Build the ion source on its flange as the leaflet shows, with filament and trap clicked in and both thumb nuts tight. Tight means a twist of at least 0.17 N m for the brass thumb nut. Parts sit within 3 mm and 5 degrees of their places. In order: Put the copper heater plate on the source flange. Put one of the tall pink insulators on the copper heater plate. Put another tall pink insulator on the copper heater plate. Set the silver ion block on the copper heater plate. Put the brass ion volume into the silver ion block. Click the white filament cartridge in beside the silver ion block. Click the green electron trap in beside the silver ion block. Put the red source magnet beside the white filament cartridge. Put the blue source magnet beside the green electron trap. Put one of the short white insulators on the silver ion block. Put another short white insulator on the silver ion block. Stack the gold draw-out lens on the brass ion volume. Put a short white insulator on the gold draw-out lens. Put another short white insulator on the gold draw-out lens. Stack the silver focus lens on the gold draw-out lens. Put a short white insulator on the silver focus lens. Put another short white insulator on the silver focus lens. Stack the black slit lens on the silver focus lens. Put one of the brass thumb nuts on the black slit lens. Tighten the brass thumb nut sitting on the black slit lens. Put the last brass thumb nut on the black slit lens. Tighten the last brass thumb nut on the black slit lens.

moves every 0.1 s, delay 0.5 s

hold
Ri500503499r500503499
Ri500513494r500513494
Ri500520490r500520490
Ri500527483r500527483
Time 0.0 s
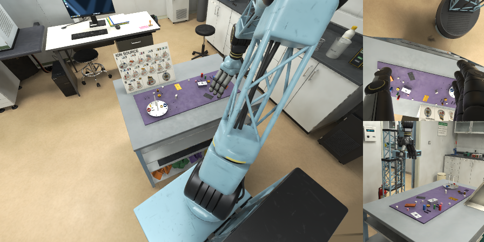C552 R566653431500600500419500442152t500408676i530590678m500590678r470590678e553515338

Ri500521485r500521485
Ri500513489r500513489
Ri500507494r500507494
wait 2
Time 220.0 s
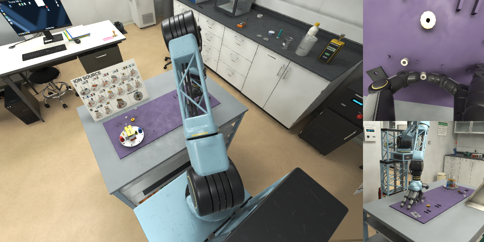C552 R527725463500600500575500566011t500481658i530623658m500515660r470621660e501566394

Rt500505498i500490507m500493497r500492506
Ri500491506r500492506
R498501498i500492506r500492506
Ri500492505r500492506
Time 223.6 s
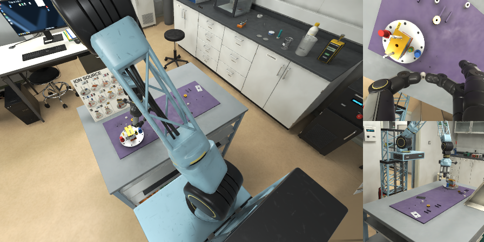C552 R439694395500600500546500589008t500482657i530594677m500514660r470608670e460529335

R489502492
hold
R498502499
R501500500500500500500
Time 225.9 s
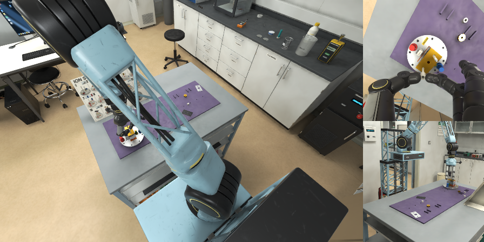C552 R425699386500600500541501591008t500482657i530594677m500514660r470608670e453532330

Rt500499500m500501500
hold
Rm500501500
Rt500499500
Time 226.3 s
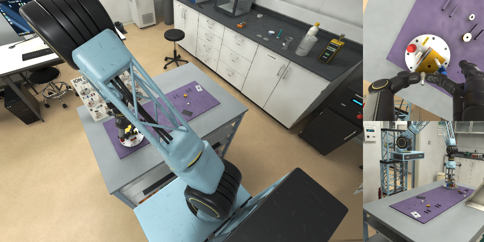C552 R426704386500600499541501591008t500482657i530594677m500514660r470608670e451535333

Rt500497500m500503500
Rt500494500i500510495m500506500r500505496
Rt500495500i500517491m500505500r500511492
Rt500498500i500523486
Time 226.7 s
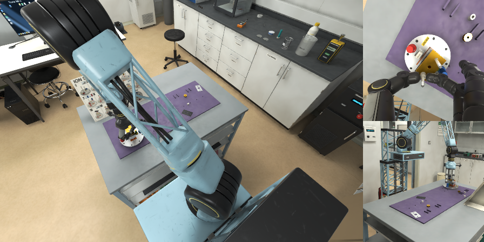C552 R425705386500600500541501591011t500481658i530594677m500515660r470608670e451535333

Rr500508494
Ri500511491r500505496
Ri500506494r500505496
Ri500505496r500505495
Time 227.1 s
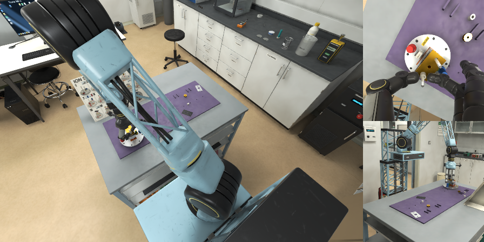C552 R425705386500600500541501591020t500477658i530603672m500520660r470610669e451535333

Ri500505496r500505495
Rr500505496
R500493500i500504496r500505496
R500481500r500505496
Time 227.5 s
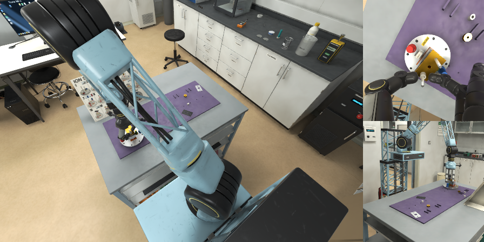C552 R425705386500600500541501591021t500476658i530618663m500521660r470620661e451535333

R501470500
R503465502500501500500
R510472508500505499500t500499500m500502500
R518486516500509499500
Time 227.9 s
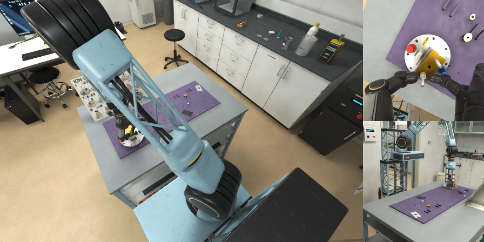C552 R426704386500600500541501591021t500476658i530623659m500521660r470623659e451535333

R527500524500514500500m500501500
R534507531500518500500
R540509535500520500500
R540509535500520500500
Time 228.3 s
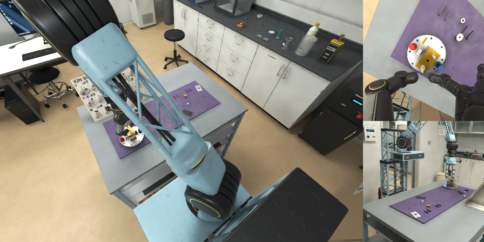C552 R427692388500600500543500590022t500476658i530624657m500521660r470625657e456528327

R539510535500520500500
R539510535500520500500
R541510535500520500500
R541509535500520500500
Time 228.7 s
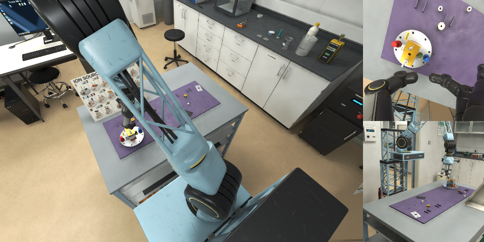C552 R440693398500600500562500578024t500476658i530624657m500523660r470625657e459530334

R540509535501520499500
R540509535501520499500
R539510535501520500500
R540510535500521500500e505518528
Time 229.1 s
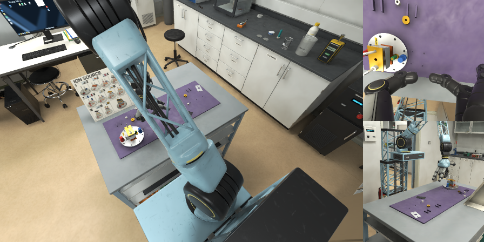C552 R456697412499600499582501558024t500476658i530624657m500523660r470625657e462534345

R540510535500520500500e504520527
R539509535501520500500
R540509535501520500500
R541509535501520500500
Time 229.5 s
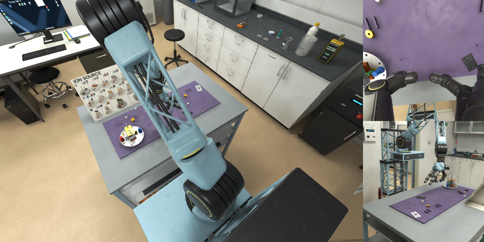C552 R473701427500600500595500532024t500476658i530624657m500523660r470625657e465540356

R538509534500520500500
R537509533500519499500
R535508530501517499500
R531508527501515500500
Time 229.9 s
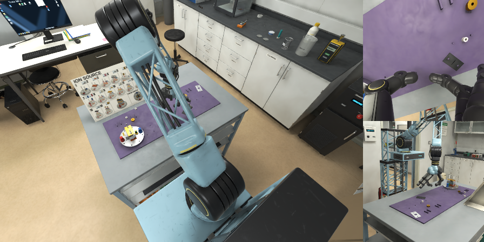C552 R489705441500600500600500504024t500476658i530624657m500523660r470625657e467549368

R526507523501514500500
R522507520500512500500
R515509514501508500500
R509511508501504500500
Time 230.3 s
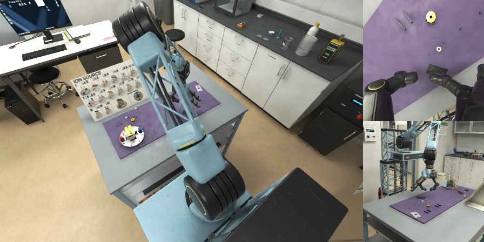C552 R504709454500600499597500477024t500476658i530624657m500523660r470625657e472558378

R504510502
R501506500
hold
hold
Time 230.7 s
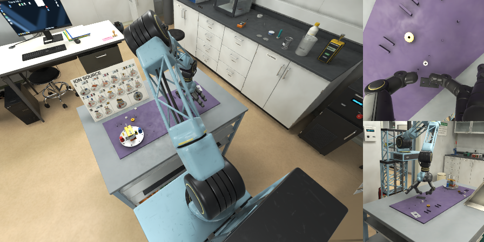C552 R513712462500600500592500461024t500476658i530624657m500523660r470625657e476565385

hold
R500500500500501500500
hold
hold
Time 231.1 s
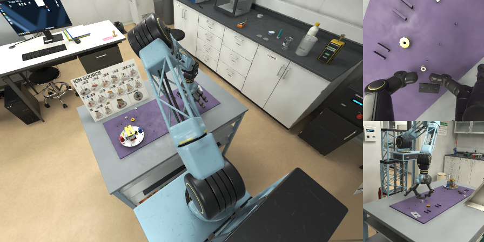C552 R514715463500600500592500460024t500476658i530624657m500523660r470625657e476567386

hold
R500508499
R499517498
R499523498
R500522499
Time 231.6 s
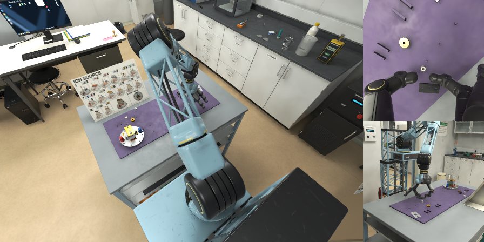C552 R514715463500600500591500460024t500476658i530624657m500523660r470625657e476567386

R500517499
R500512500
hold
R500501500
hold
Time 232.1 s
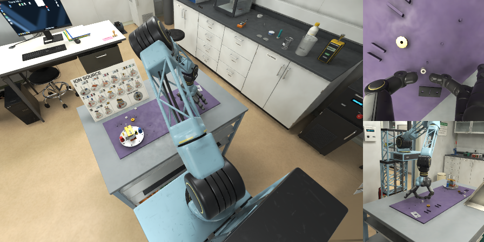C552 R514721462500600500591500460024t500476658i530624657m500523660r470625657e477571389

Rt500504500m500496500
Rt500505500m500495500
Rt500505500m500495500
Rt500504500m500495500
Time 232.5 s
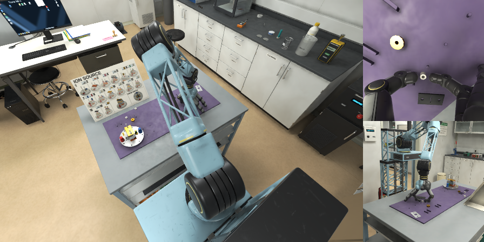C552 R514725462500600500592500460023t500476658i530624657m500522660r470625657e477573390

Rt500503500m500495500
Rt500503500m500495500
Rt500499499m500499499
Rt500501498i500498502m500497497r500497502
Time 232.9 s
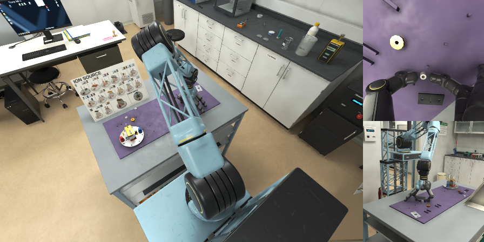C552 R514725462500600500591500460017t500479658i530624657m500519660r470625657e477573390

Rt500503498i500493506m500494496r500493506
Rt500504498i500493506m500493497r500493506
Rt500504498i500492506r500492506
Rt500504498i500492506m500494498r500492506
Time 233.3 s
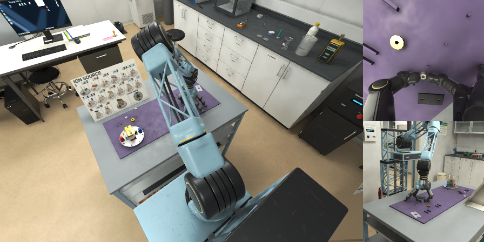C552 R514725462500600500591500460010t500481658i530624657m500515661r470625657e477573390

Rt500505498i500492506r500492506
Ri500492505m500494497r500492505
R498501500i500492505m500493497r500492505
Ri500492505r500492505
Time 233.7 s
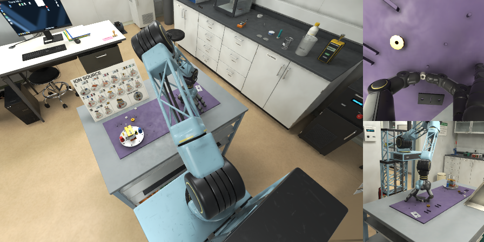C552 R514725462500600500591500460009t500481657i530619662m500513659r470619662e477573390

Ri500492505r500492505
hold
R498498500
R497492500i500492505r500492505
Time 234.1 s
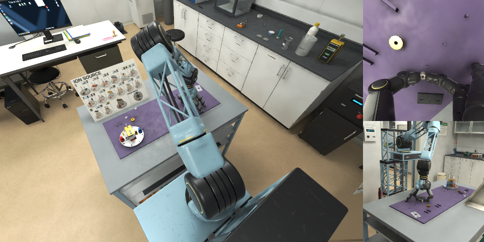C552 R514725462501600500591499459008t500482657i530614665m500513659r470614665e476574390

R497482500501499502500i500492505r500492505
R497473498500498501500i500492505r500492505e497482489
R490473491500495500500i500492504r500492504
R477478483500491500500i500492504r500492504
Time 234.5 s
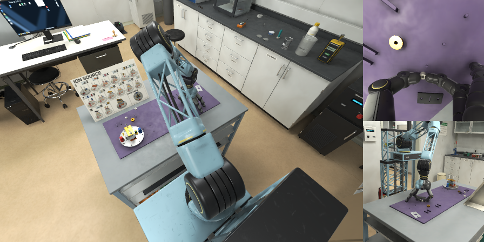C552 R514725462501600499591499460008t500482657i530611667m500513660r470611667e476573390

R464484475500487500500
R457486470500484500500
R453488466499482500500
R453489466499481500500
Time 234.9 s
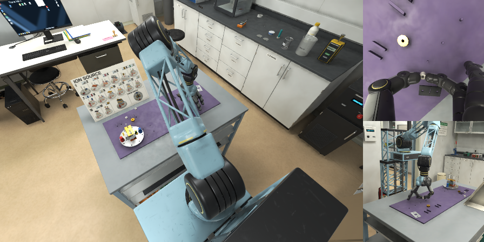C552 R512716461500600500593500463008t500482657i530601673m500513660r470601673e474567385

R453489466499481500500
R453489466500482500500
R453488466499482500500
R453488467499482500500e484484469
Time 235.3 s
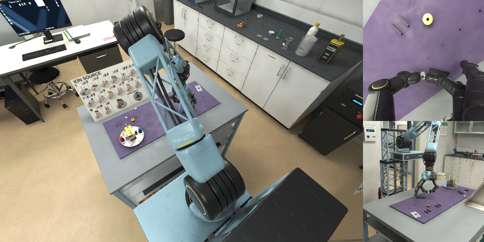C552 R496710450500600501598500483008t500482657i530596676m500513660r470596676e468556375

R452489467499482500500e484485468
R452489466500482500500e486485468
R453489466500482500500e488485470
R454489466499482500500e489487470
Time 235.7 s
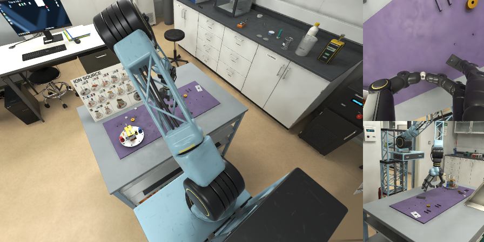C552 R477705436500600500600500509008t500482657i530596676m500513660r470596676e462548363

R453489467499482500500e490489471
R453489467499482500500e490490471
R455489468500482501500e491490473
R458489470500483501500e492492475
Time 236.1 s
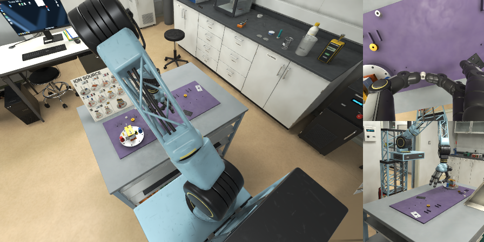C552 R457701423500600501594500534008t500482657i530596676m500513660r470596676e456541350

R463491473499485500500e494494478
R467492476499487500500e495495481
R472493480500490500500e496496485
R477494483500491500500e496497488
